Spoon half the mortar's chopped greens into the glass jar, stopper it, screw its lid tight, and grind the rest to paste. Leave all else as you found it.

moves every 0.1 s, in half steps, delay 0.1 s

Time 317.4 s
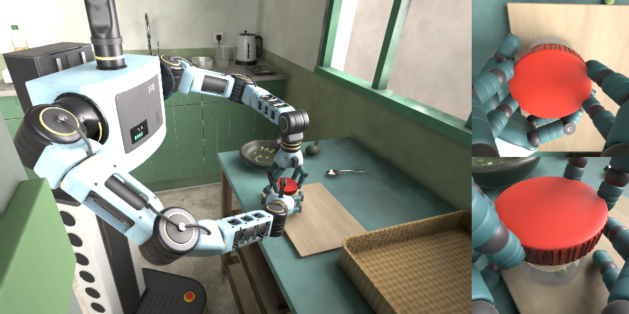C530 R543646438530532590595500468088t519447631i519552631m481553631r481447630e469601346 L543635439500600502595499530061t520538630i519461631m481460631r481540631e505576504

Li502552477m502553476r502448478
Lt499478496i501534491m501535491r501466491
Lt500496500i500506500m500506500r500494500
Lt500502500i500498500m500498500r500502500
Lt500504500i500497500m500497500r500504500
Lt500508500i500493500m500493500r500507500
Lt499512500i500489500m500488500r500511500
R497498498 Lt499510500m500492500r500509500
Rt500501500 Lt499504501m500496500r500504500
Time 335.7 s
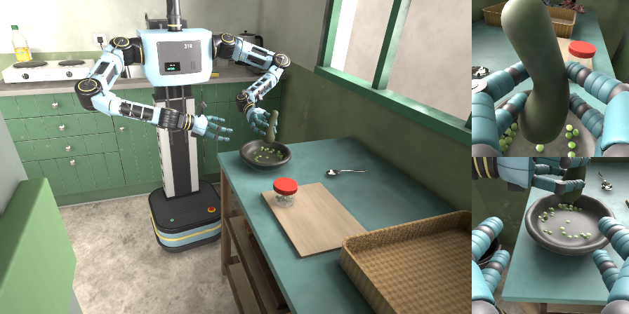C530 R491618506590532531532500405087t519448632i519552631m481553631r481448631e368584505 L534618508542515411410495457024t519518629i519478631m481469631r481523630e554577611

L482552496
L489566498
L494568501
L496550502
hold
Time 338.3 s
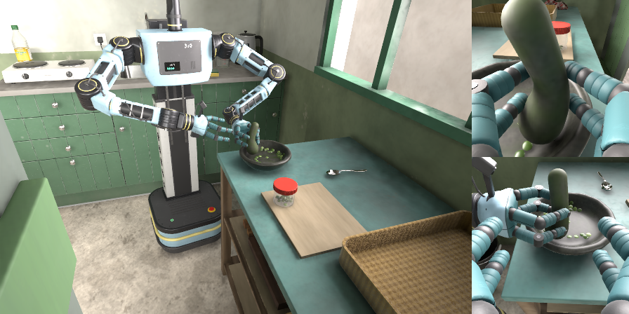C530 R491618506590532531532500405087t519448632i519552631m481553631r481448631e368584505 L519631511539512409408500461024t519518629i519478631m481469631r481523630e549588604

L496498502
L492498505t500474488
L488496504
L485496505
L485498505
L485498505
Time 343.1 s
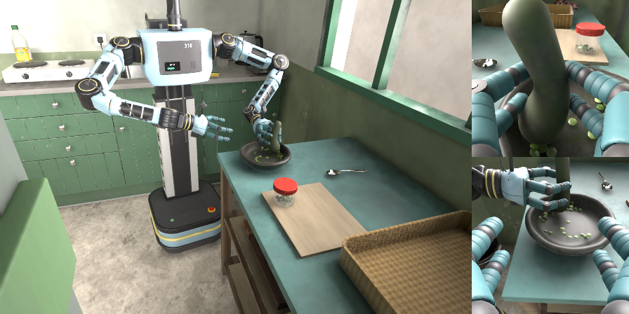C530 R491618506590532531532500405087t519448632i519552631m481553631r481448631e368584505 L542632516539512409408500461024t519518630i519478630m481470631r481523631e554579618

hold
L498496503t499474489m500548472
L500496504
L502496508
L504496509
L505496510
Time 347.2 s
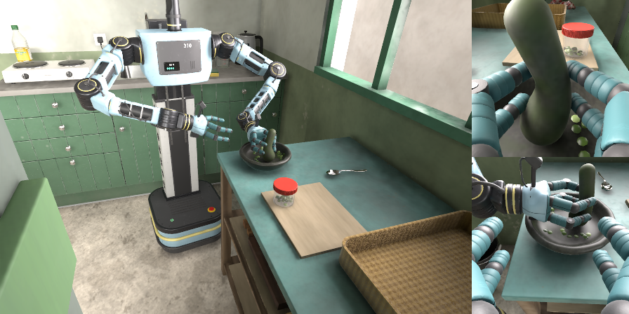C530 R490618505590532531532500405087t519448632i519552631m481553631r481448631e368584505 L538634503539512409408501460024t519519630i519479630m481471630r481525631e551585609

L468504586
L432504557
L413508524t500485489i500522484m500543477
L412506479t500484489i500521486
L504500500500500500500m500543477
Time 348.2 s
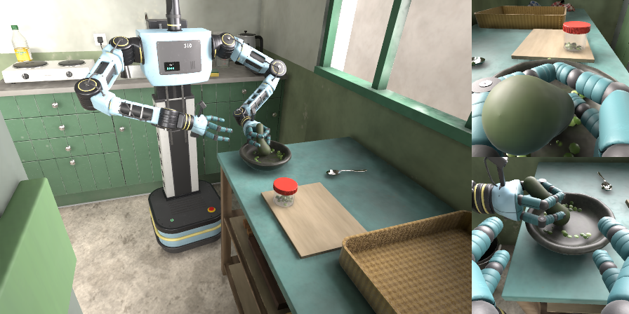C530 R491617506590532531532500405087t519448632i519552631m481553631r481448631e368584505 L532633515540510409408501460000t519508626i519498623m481476629r481523631e551585614

Lt500492495i500511492m500531486r500462479
Lt500498498i500503497m500523492r500470486
Lt500504501i500494502m500513497r500479492
Lt500510504i500486506m500503500r500489497
Lt500513505i500481507m500496501r500496499
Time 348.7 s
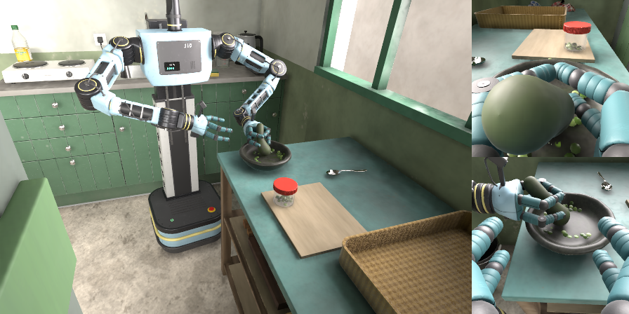C530 R491617506590532531532500405087t519448632i519552631m481553631r481448631e368584505 L532633515540510409408501460000t519511626i519495623m481475629r481524631e551585614

Lt500502501i500497502m500509498r500483495
Lt500484492i500521488m500530488r500465483
Lt500472484i500537474m500544476r500453469
Lt500479488i500529479
Lt500489494i500516489m500537481r500457474
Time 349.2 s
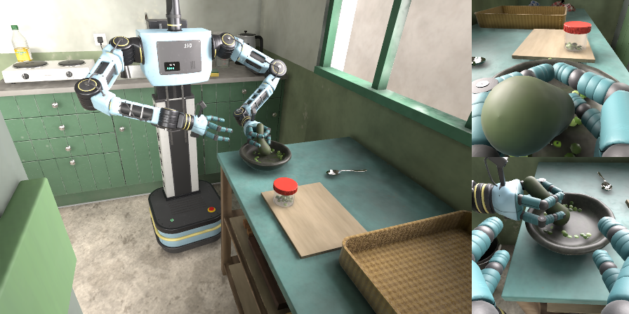C530 R491617506590532531532500405087t519448632i519552631m481553631r481448631e368584505 L532633515540510409408501460000t519508624i519498621m481476630r481523631e551585614

Lt500495498i500508496m500528488r500464482
Lt500501501i500500501m500520493r500473488
Lt500507503i500492504m500510497r500482493
Lt500512504i500483506m500499500r500492497
Lt500511504i500484506m500498500r500494498
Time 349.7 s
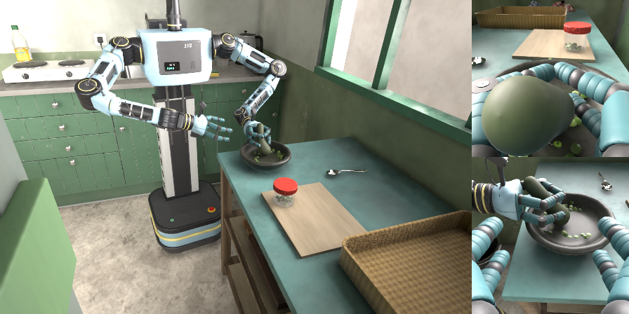C530 R491617506590532531532500405087t519448632i519552631m481553631r481448631e368584505 L532633515540510409408501460003t519512627i519494624m481475630r481524631e551585614

Lt500493498i500508496m500519494r500474490
L501502503t500477488i500531481m500537482r500458476
Lt500474485i500536475m500543476r500453470
Lt500486491i500521484m500540477
Lt499492496i500512493m500533485r500461479
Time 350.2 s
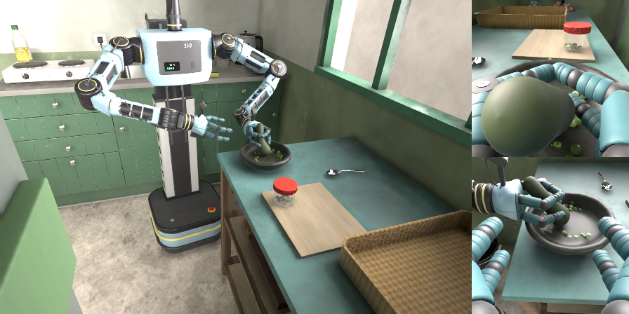C530 R491617506590532531532500405087t519448632i519552631m481553631r481448631e368584505 L532633515540510409408501460000t519507624i519498621m481476629r481523631e551585614

Lt499498499i500504498m500524491r500469485
Lt500504502i500496503m500515496r500477492
Lt500510504i500487505m500505499r500487496
Lt500514505i500480507m500496501r500496499
Lt500503501i500495502m500509498r500484495
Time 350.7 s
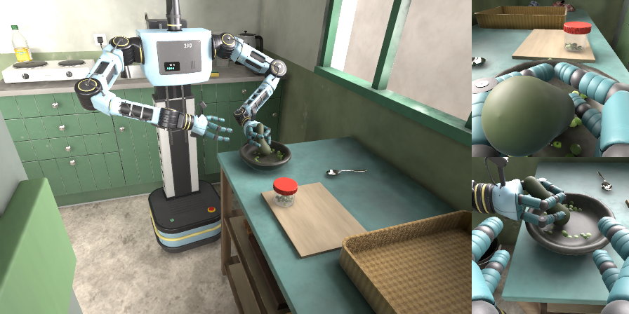C530 R491617506590532531532500405087t519448632i519552631m481553631r481448631e368584505 L532633515540510409408501460009t519515628i519490625m481474630r481524631e551585614

Lt500484493i500520489m500529488r500465483
Lt500472484i500537474m500543475r500453469
Lt500479488i500530479m500542476
Lt500490494i500516490m500536481r500458474
Lt500496498i500508496m500528488r500465482
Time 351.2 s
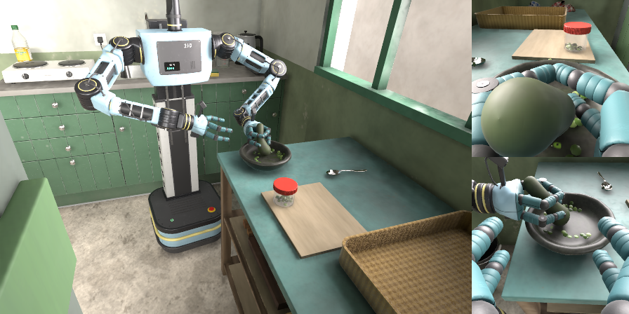C530 R491617506590532531532500405087t519448632i519552631m481553631r481448631e368584505 L532633515540510409408501460000t519507624i519498621m481477629r481523631e551585614

Lt500501501i500500501m500519494r500473489
Lt500507503i500491504m500510497r500482494
Lt500512505i500483507m500499500r500492498
Lt500511504i500484506m500498500r500494498
Lt500493498i500508497m500519494r500474490
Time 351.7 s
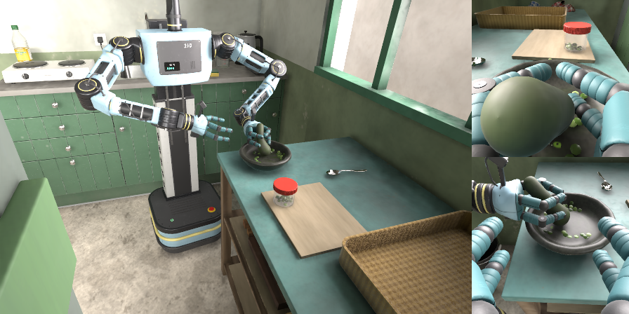C530 R491617506590532531532500405087t519448632i519552631m481553631r481448631e368584505 L532633515540510409408501460014t519517629i519487627m481474630r481524631e551585614

Lt500477488i500531481m500537482r500458476
Lt500474485i500536475m500543476r500453469
Lt500485491i500522484m500541477
Lt500491495i500514491m500534483r500460476
Lt500497499i500506497m500525490r500467484
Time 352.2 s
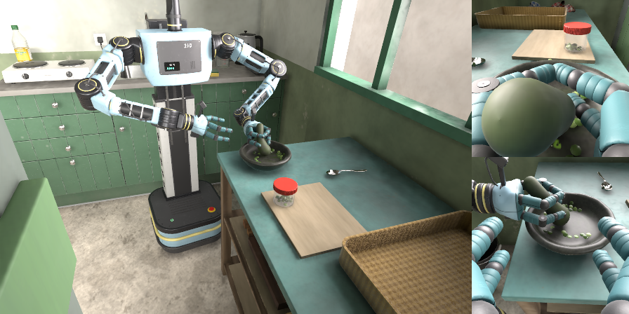C530 R491617506590532531532500405087t519448632i519552631m481553631r481448631e368584505 L532633515540510409408501460000t519507624i519498622m481477629r481523631e551585614

Lt500503501i500498501m500516494r500476490
Lt500509504i500489505m500506499r500485495
Lt500514505i500481507m500496501r500496499
Lt500505502i500492503m500506498r500486495
Lt500487494i500517491m500527490r500467485
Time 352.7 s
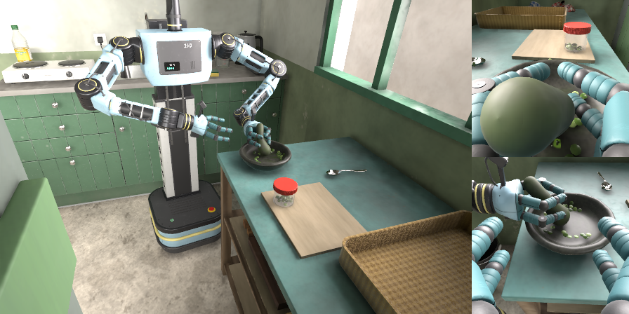C530 R491617506590532531532500405087t519448632i519552631m481553631r481448631e368584505 L532633515540510409408501460018t519519629i519485627m481474630r481524631e551585614

Lt500473485i500536475m500542476r500453470
Li500531478m500541476r500454469
Lt500488493i500518488m500538479r500456472
Lt500494497i500509495m500530486r500463480
Lt500499500i500502499m500522492r500471487
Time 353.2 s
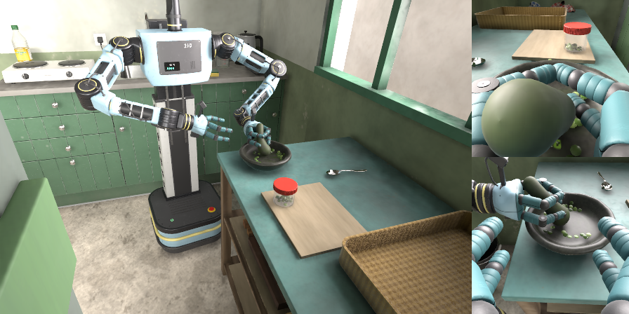C530 R491617506590532531532500405087t519448632i519552631m481553631r481448631e368584505 L532633515540509409408501460000t519508624i519498621m481477629r481523631e551585614

Lt500505502i500494503m500512496r500480492
Lt500511505i500485506m500502500r500490497
Lt500514505i500480507m500495501r500497499
Lt500499500i500500501m500513496r500480493
Lt500481491i500525486m500532486r500462481
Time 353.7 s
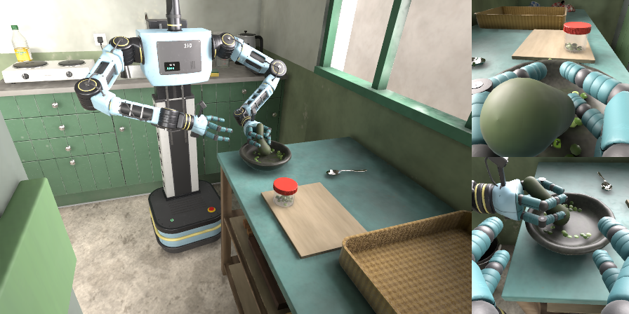C530 R491617506590532531532500405087t519448632i519552631m481553631r481448631e368584505 L532633515540510409408501460021t519520630i519483628m481474630r481524631e551585614

Lt500472484i500537474m500543476r500453469
Lt500481489i500527480m500541476
Lt500491495i500514491m500534482r500459476
Lt500497499i500506497m500526489r500467484
Lt500503501i500498501m500517494r500475490
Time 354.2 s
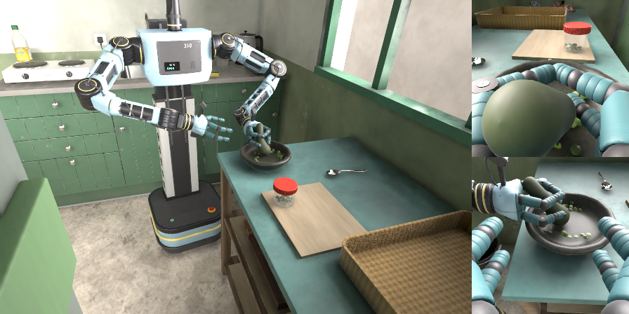C530 R491617506590532531532500405087t519448632i519552631m481553631r481448631e368584505 L532633515540510409408501460000t519508625i519498621m481477630r481523631e551585614

Lt500508504i500490505m500507498r500485495
Lt500513505i500482507m500497500r500495498
Lt500508503i500488505m500502500r500490497
Lt500490495i500513493m500523492r500471487
Lt500475486i500534478m500539479r500456473
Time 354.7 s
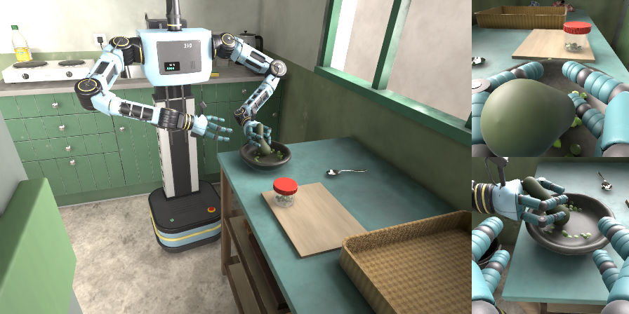C530 R491617506590532531532500405087t519448632i519552631m481553631r481448631e368584505 L532633515540510409408501460013t519516628i519487627m481476630r481523631e551585614

Lt500476486i500533476m500541476r500454469
Lt500487493i500518487m500538479r500456472
Lt500493497i500510494m500530486r500463480
Lt500499500i500502499m500521492r500471487
Lt500505503i500494504m500512497r500480493
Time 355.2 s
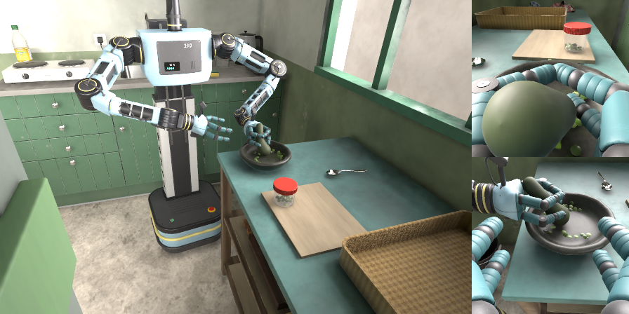C530 R491617506590532531532500405087t519448632i519552631m481553631r481448631e368584505 L532633515540509409408501460000t519508625i519498621m481477629r481523630e551585614

Lt500511505i500485507m500502500r500490498
Lt500514505i500481507m500495501r500497499
Lt500499500i500500499m500512497r500480493
Lt500481491i500525486m500532486r500462481
Lt500472484i500537474m500542475r500453469
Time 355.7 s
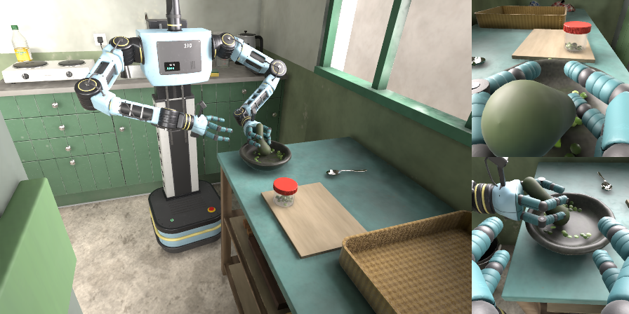C530 R491617506590532531532500405087t519448632i519552631m481553631r481448631e368584505 L532633515540510409408501460013t519516629i519487626m481476630r481523631e551585614

Lt500481489i500527481m500541476
Lt500490494i500515490m500535481r500459475
Lt500496498i500507497m500525489r500467483
Lt500502501i500499501m500516494r500476490
Lt500507503i500490504m500506498r500485494
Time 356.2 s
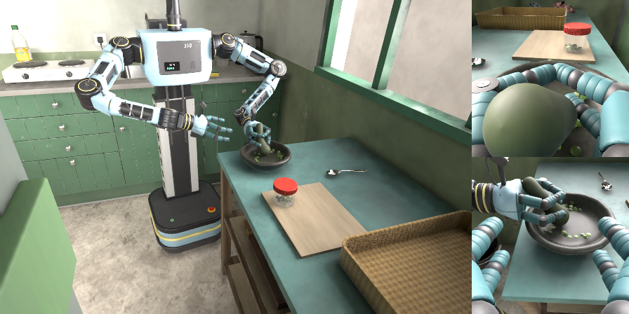C530 R491617506590532531532500405087t519448632i519552631m481553631r481448631e368584505 L532633515540509409408501460000t519509625i519498622m481478629r481522631e551585614

Lt500513505i500482507m500496501r500495499
Lt500508503i500488505m500500501r500491497
Lt500490496i500512495m500521493r500472488
Lt500475486i500533478m500538479r500457473
Lt500476486i500533477m500540476r500455470
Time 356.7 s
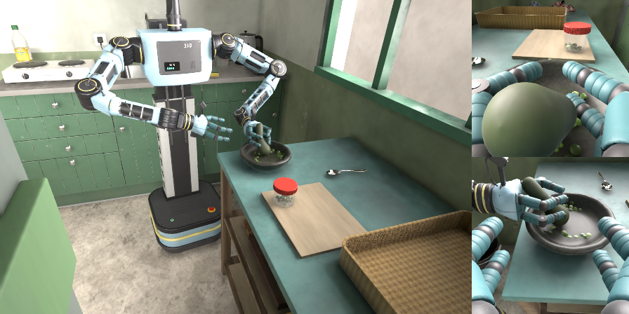C530 R491617506590532531532500405087t519448632i519552631m481553631r481448631e368584505 L532633515540510409408501460002t519511626i519493625m481478630r481522631e551585614

Lt500488493i500519487m500536479r500457473
Lt500494497i500510494m500528487r500465481
Lt500499500i500502499m500519492r500473487
Lt500505503i500494503m500506498r500487495
Lt500511505i500486506m500496501r500497499
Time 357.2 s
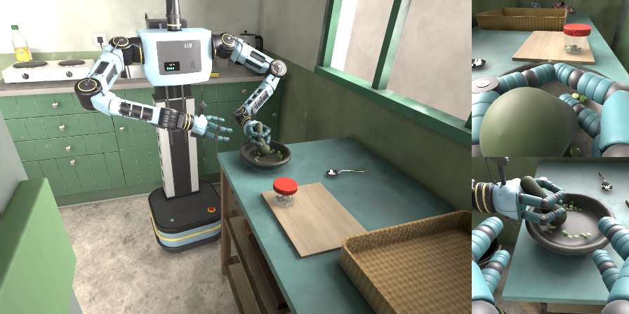C530 R490617506590532531532500405087t519448632i519552631m481553631r481448631e368584505 L532632515540509409408501460000t519510626i519496623m481482628r481517629e551585614

Lt500514505i500481507m500489502r500503501
Lt500499499i500500501m500507498r500487494
Lt500481490i500524486m500528487r500468482
Lt500472484i500537474m500540477r500458471
Lt500482489i500527480r500460473
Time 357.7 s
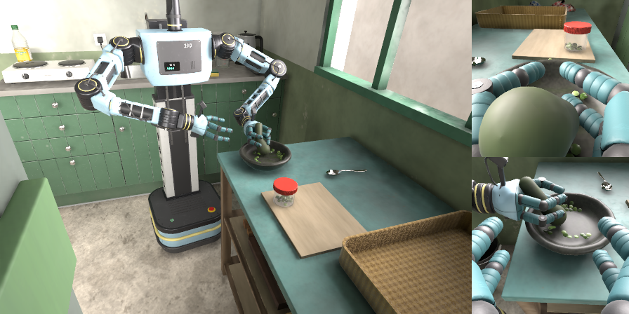C530 R491617506590532531532500405087t519448632i519552631m481553631r481448631e368584505 L532633514540509409408501460000t519508624i519498622m481483628r481514628e551585614

Lt500491495i500515490m500528485r500469480
Lt500497499i500507496m500517492r500479489
Lt500502502i500499501m500508497r500487495
Lt500508504i500490505m500499501r500496499
Lt500513505i500482507m500490503r500505502
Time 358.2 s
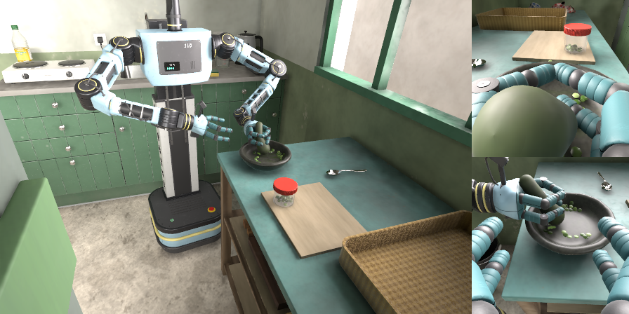C530 R490617506590532531532500405087t519448632i519552631m481553631r481448631e368584505 L532633515540509409408501460000t519511627i519495624m481482628r481514628e551585614

Lt500508503i500488504m500495501r500501500
Lt500490495i500513493m500517493r500480490
Lt500475486i500533478m500537480r500463476
Lt500476486i500533476m500538477r500462473
Lt500488493i500518487m500532481r500467477
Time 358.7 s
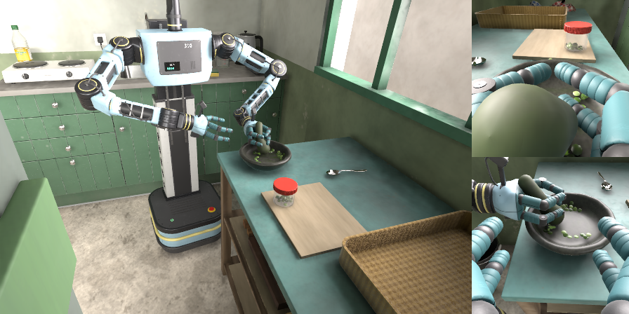C530 R491617506590532531532500405087t519448632i519552631m481553631r481448631e368584505 L532633515540510409408501460000t519508624i519498621m481484628r481511627e551585614

Lt500494497i500510494m500521489r500477486
Lt500499500i500502499m500512495r500485493
Lt500505503i500494503m500503499r500494498
Lt500511505i500485507m500494502r500503502
Lt500514505i500481508m500487503r500509503
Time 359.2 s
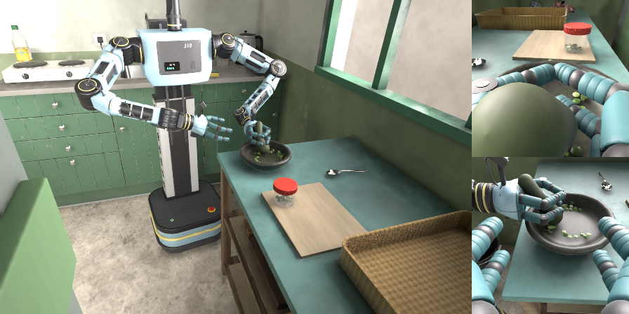C530 R491617506590532531532500405087t519448632i519552631m481553631r481448631e368584505 L532633515540510409408501460005t519514627i519492624m481482628r481512628e551585614

Lt500499500i500500501m500505499r500492497
Lt500481490i500525485m500527487r500473484
Lt500472484i500537473m500540476r500462473
Lt500481489i500527480m500535478r500466475
Lt500489494i500516489m500527485r500473482
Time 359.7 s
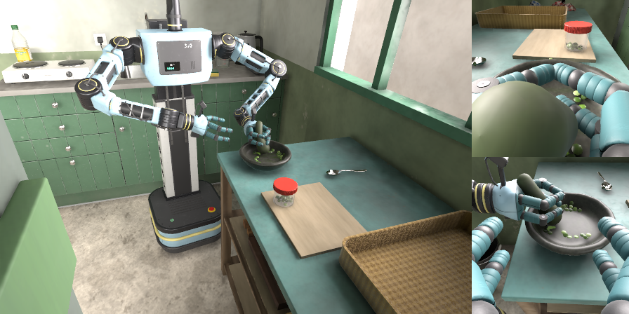C530 R491617506590532531532500405087t519448632i519552631m481553631r481448631e368584505 L532633515540510409408501460000t519508624i519498621m481492624r481502623e551585614

Lt500488496i500515493m500515493r500484492
Lt500480490i500525483m500526483r500474482
Lr500474481
Lt500479488i500527479m500527481r500474479
Lt500484492i500520486m500521488r500480486
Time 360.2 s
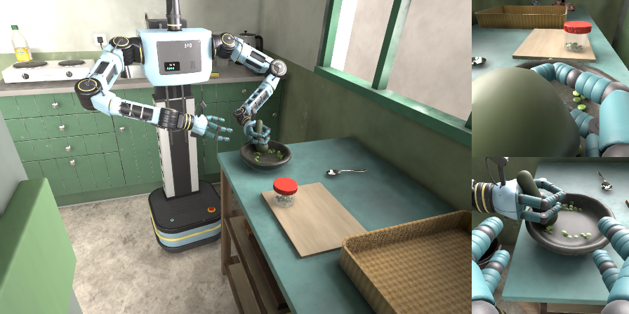C530 R491617506590532531532500405087t519448632i519552631m481553631r481448631e368584505 L532633515540510409408501460000t519507626i519498623m481491625r481501624e551585614

Lt500490495i500513492m500513493r500488492
Lt500496498i500505497m500504498r500496497
Lt500502501i500496502m500495502r500504502
Lt500508503i500487505m500485504r500513505
Lt500508503m500487504
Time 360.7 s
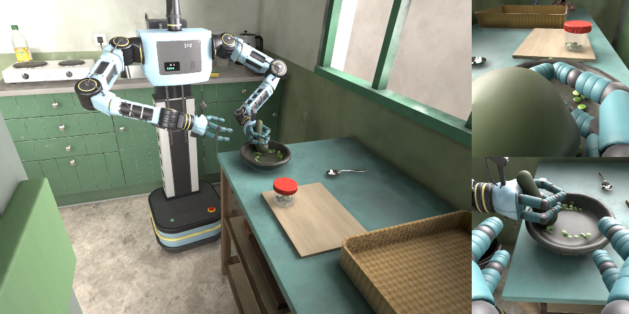C530 R491617506590532531532500405087t519448632i519552631m481553631r481448631e368584505 L532633515540511409408501460000t519509627i519495625m481488627r481504625e551585614

Lt500498500i500502500m500501500r500499500
Lt500482491i500524486m500525488r500476486
Lt500472482i500538470m500540473r500463471
Lt500511504i500492505m500495504r500513505
Li500490507m500489506r500516507
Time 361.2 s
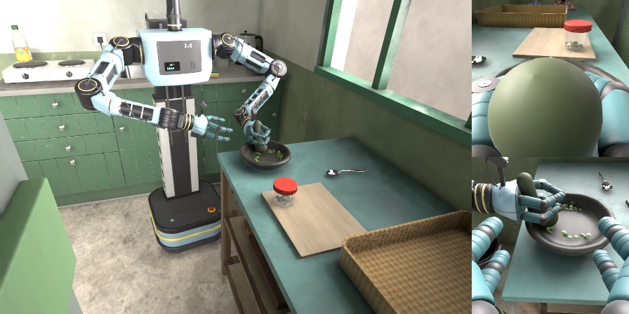C530 R491617506590532531532500405087t519448632i519552631m481553631r481448631e368584505 L532634515540511409408501460000t519507626i519497624m481492625r481502624e551585614

Li500491507m500488506
Li500497504r500507503
Li500501501r500503501
Li500504500m500499500
Li500505500
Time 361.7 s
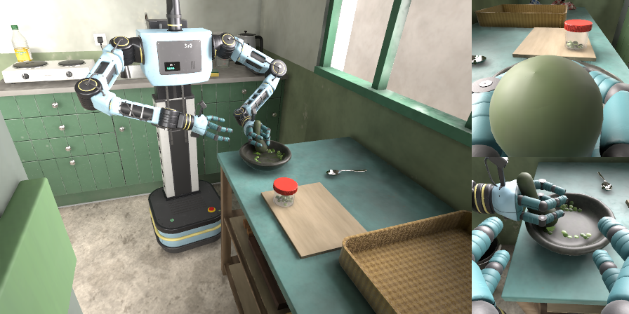C530 R491617506590532531532500405087t519448632i519552631m481553631r481448631e368584505 L532634515540511409408501460013t519518631i519490631m481480631r481517631e551585614

Li500505500
Lt500493498i500509496m500511497r500490497
Lt500481492i500526483m500529486r500471486
Lt500496501i500500501m500504501r500496501
Lt500500502r500503503
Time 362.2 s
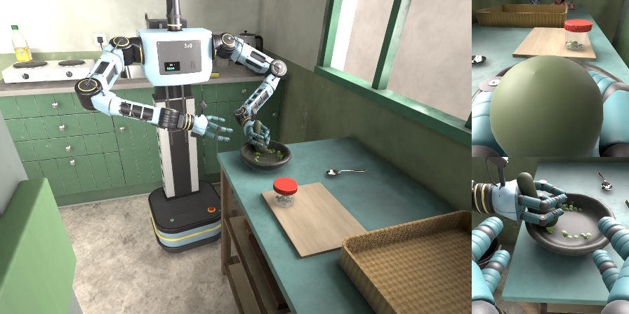C530 R491617506590532531532500405087t519448632i519552631m481553631r481448631e368584505 L532634515540511409408501460000t519512629i519501627m481493627r481505627e551585614

Li500495503m500492504r500509504
Lt500496500
Lt500495500i500499500m500497500r500504501
Lt500495500
Lt500495500i500501500
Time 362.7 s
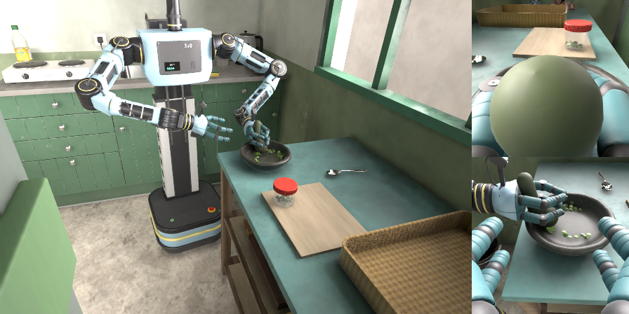C530 R491617506590532531532500405087t519448632i519552631m481553631r481448631e368584505 L532634515540511409408501460000t519509631i519495631m481485631r481513631e551585614

Lt500492496i500513494m500513495r500487495
Lt500489494i500518491m500518493r500482492
Lt500496498i500508497m500506499r500494498
Lt500498499i500505498m500499501r500502501
Lt500498499
